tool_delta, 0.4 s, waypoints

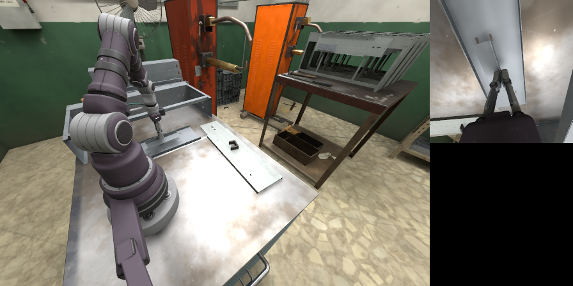R -222 349 467, 0 100 0, -59 0 81, 1. Camera 1196, 0 64 76, 100 0 0

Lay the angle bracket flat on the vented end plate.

R501506522500500504499
